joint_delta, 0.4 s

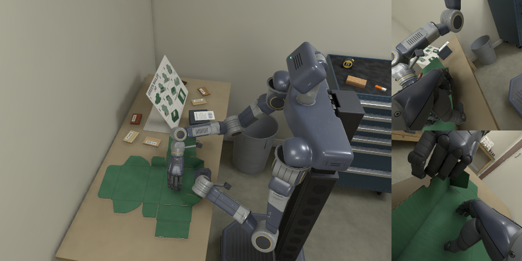R joints 10 40 -41 63 59 -80 -68, 501 -3 16, 1 1 -100, -4 100 1, 81, tips 15 -2 124, 21 94 126, 5 94 124, -13 96 122, -28 96 106. L joints 58 24 -78 102 66 -81 -60, 369 37 57, 1 -19 -98, -4 98 -19, 30, tips 16 -16 107, 16 -78 107, 6 -44 74, -10 -40 66, -21 -39 59. Torso joints 598. Base. Camera 350 957 1241, 6 -73 -68, -99 -10 2

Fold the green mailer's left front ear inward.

R497496498484496509493499t500502500i500501500m499501501r500500500l500500500 L404577558417560538494499t500499500i500500500m500500500r500500500l501500500 B500500500
